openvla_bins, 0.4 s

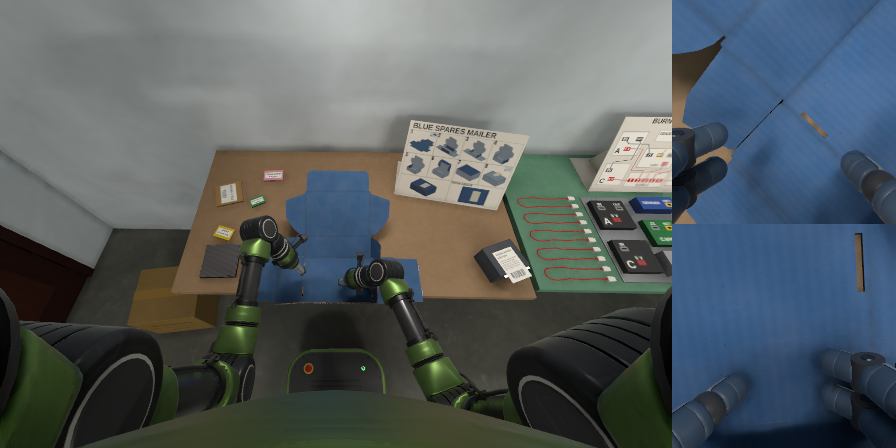R 73 210 952, 4 35 94, 100 0 -4, 41, tips 0 -30 145, 12 29 147, -12 28 146. L -138 114 921, 9 19 98, 61 76 -20, 69, tips 0 44 146, 12 -42 147, -12 -42 146. Base. Head 0 60. Camera 1771, 0 -50 -87

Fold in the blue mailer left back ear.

128 128 128 128 128 128 116 128 128 129 128 128 128 128 129 129 98 110 185 102 134 141 138 128 128 128 128 128 128 128 128 128 128 128 128 128 128
